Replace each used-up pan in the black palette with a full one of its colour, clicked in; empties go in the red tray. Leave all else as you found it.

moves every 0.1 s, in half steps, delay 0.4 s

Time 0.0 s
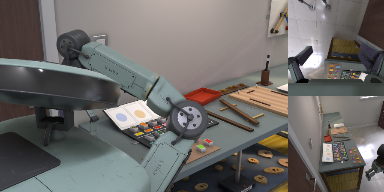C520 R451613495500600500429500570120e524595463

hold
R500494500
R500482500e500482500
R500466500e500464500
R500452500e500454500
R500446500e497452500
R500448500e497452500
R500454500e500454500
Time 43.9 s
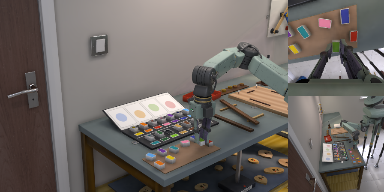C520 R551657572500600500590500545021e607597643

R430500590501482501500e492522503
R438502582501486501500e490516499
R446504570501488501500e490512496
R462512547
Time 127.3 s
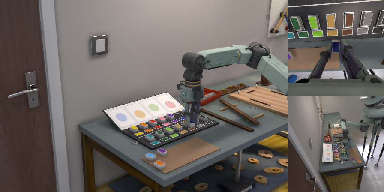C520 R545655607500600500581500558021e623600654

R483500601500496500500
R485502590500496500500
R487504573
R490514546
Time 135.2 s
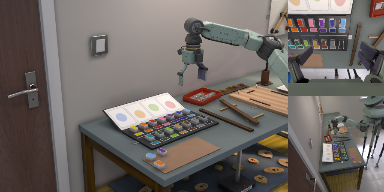C520 R550627644500600500578500563120e636592655

done
